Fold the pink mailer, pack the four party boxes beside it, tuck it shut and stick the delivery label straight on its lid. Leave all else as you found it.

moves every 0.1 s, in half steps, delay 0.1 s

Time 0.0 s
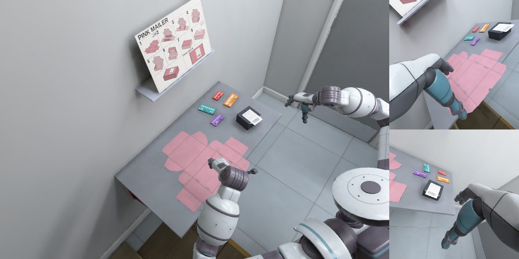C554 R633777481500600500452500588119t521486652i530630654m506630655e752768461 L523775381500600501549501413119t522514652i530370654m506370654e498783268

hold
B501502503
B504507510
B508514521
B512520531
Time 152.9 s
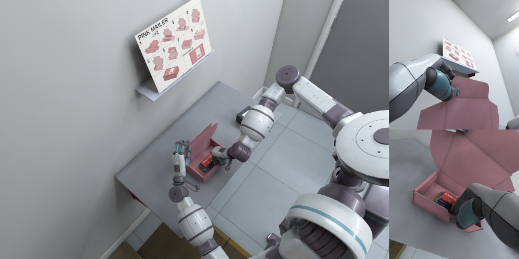C554 R523826428500600500426500568000t522547653i530564655m505565654e611722489 L480779427528518594531592474012t525457652i530424654m506426654e533812278

L510520500521514571500t495497499i500508498m500501499
L509524501520514573500t494498500
L508524503520516573500t494500500i500507498
L504524505518516571500t494501500e458476549
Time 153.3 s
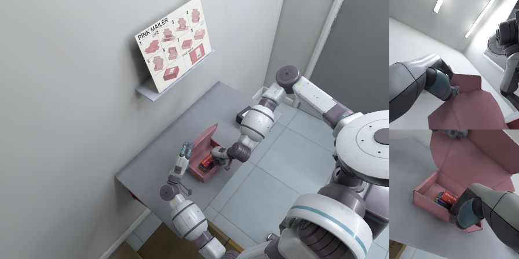C554 R523826428500600500426500568000t522547653i530564655m505565654e611722489 L483782425527517595478597489008t525454652i530423655m506427653e530812289

L503526507518514571500t495502500
L501526508517514573500i500506499m500499501
L499524509517514573500t498500500
L497522508516514568500
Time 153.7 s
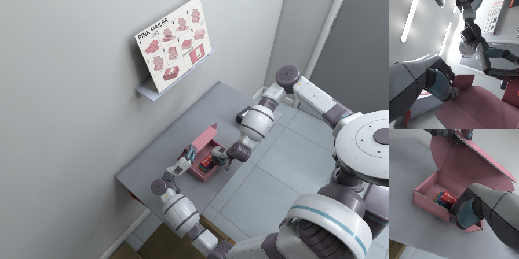C554 R523826428500600500426500568000t522547653i530564655m505565654e611722489 L484787426528516595432573507010t521456652i529426654m506427653e522807298

L498516506509510543500t500499500
Li501502499
L500506503t500502500m500499500
Li500501499
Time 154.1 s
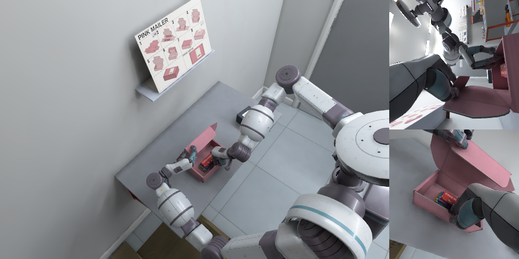C554 R523826428500600500426500568000t522547653i530564655m505565654e611722489 L483789426528516594414548518010t521456652i529426655m506426654e516802301

Rt502521492i499486494m501493497 L499504502497500498500i500501500
Rt501507498i499495498m501498499 L499496502489494470500t500500501
Rt500499500i500501500m500501500 L500488500481488440500t500501500i500499500
L500484497478486426500i500498500m500499500e546536476
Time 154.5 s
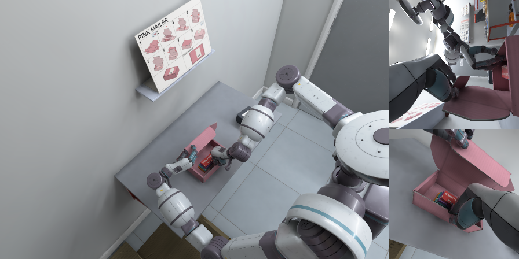C554 R523826428500600500426500568000t522547653i530564655m505565654e611722489 L483789427528518594418555514012t521458652i530425655m506425654e517803300

L499480494480486425500t500499500i500501500m500501500
L496480488481486423500t499500500i500501500m500499500
Rt500499500i500501500m500501500 L490480476479484422500t500502500i500499500m500498500
Rt500495500i500507500m500506500 L481480460479484422500t500506500i500494499m500494500
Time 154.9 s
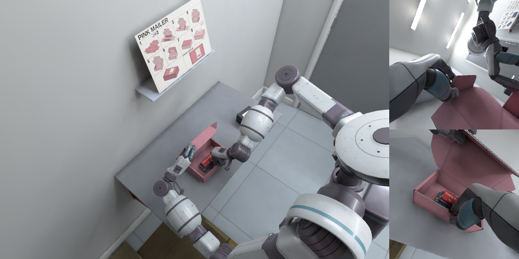C554 R523827428500600500426500567001t522545653i530566655m505567654e611722489 L483785426529518594453588497012t521457652i530423655m506425654e526809293

Rt500490500i500512500m500511500 L475478448480484425500t500502500i500498499m500499500
Ri499512500m501511500 L476482451477480425500t500505501i500497500m500497500e533498401
R500502500t500496500i499507500m501506500 L479488461473478427500t500504501m500497501e520482394
Rt500501500i500502500 L482494470470476428500t500506501i500497501m500495501
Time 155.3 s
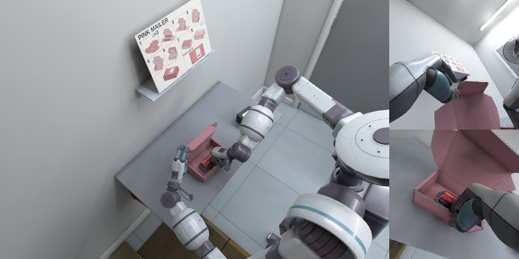C554 R523827428500600500426500567019t521537653i530577655m505576654e611722489 L478780417528520594515596475020t521461652i530420654m506422654e532810274

R500496500t500501500m500502500 L484496477468474431500t500502500i500499500m500498500
R500472500m500502500 L487498484470476442500t500503500i500497500m500498500e448406400
R500444500m500501500e507460505 L489500488473478452500
R502434501500498500500t500499500i500501500m500501500e510452507 L491498491474480457500i500499500
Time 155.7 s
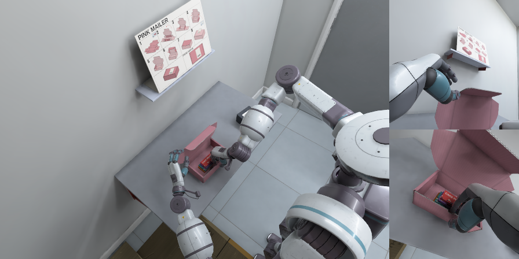C554 R523824428500600500426500567022t522537653i530579655m506579654e611721489 L474779412524529593562569462028t521466653i530418655m506418655e525795251

R503442507503492500500e518456510 L491500491475484463500t501502500i500499500m500498500
R508460513503486500500e524464512 L490506490476486468500e427368471
R507462515503482500500 L489502492476488471500e440384485
R507464515503482500500t500499500i500501500m500501500 L490502493476490471500t500501500e449394493
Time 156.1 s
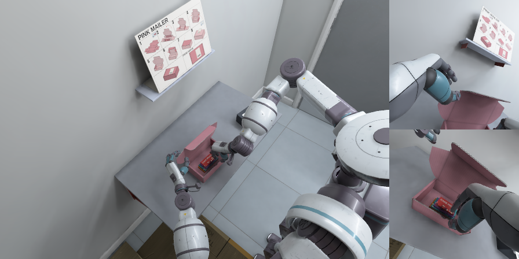C554 R524812429500600501423499563023t521536653i530580655m506580654e615711491 L472779410522538590583542462032t521468653i530416655m506416655e509768241

R507474515503484500500 L493502493478498480500t500501500i500499500m500499500e458410500
R506486512503484500500 L495502494481504492500e467424501
R505494511503486500500 L496504495482508497500e472432505
R504492512502486501500 L493500495484510499500
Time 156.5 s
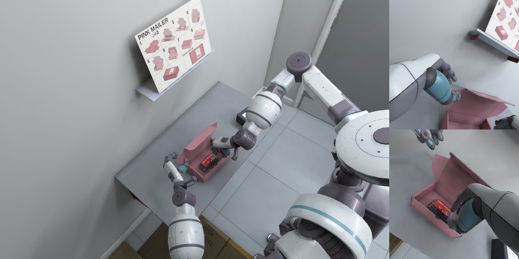C554 R525806432500600504415498553025t521535653i530580655m506581654e620706493 L471780409526548584588523459034t521469653i530415655m506415655e500749241

R504492512502486501500 L495500497484510499500
R506496512503486500500 L495502497484510499500
R506494512503484500500 L495500497484508499500
R506494512502484501500 L493500495485508497500e484448513
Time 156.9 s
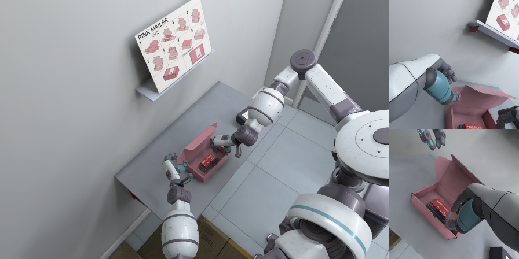C554 R526805434499600506411497545025t521535653i530580655m506581654e625703495 L470781408532555577586517452034t521469653i530415655m506414655e495736243

R506494512502484501500t500499500i500501500m500501500 L495502497486512500500t500501500i500499500e484454516
R507492515503482500500 L497502498487516505500
R507490517504480501500 L498500499487518508500e485452519
R506488519504480501500 L497498498489520509500e487464518
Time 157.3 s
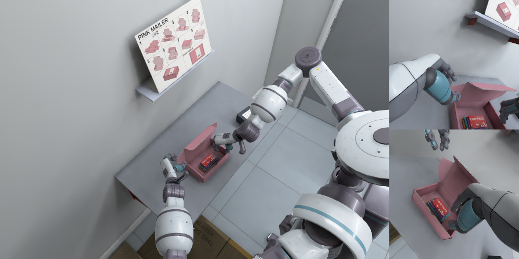C554 R527803437499600508405496531026t521535653i530581655m505582654e631701497 L469782407538564567581512443035t521470653i530414655m506414655e491725246

R507492517503480500500 L498502499488522511500
R507492517503478500500e528478505 L498502499488522511500e494502513
R508488520504476501500t500499500i500501500m500501500e532474503 L500500500488524511500m500499500
R513486526506468502500e547478506 L498502499486534517500e496534517
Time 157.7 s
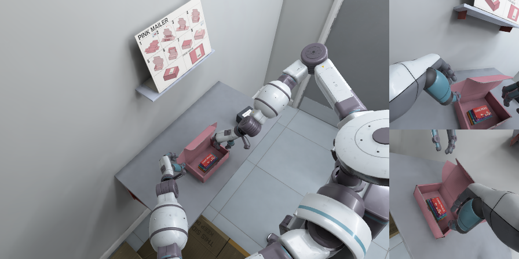C554 R529801441497599511401495516027t521534653i530581655m505582654e637697498 L468782406542572555571512430036t521470653i530414655m506414655e489720249

R518480534507458500500e564484510 L498500499486544524500e493548524
R520482541508450499500t500498500i500502500m500501500 L500506497485550529500t500501500
R518478544509446501500 L499502502488554531500
R518476544509448501500m500501500 L496500502490556532500
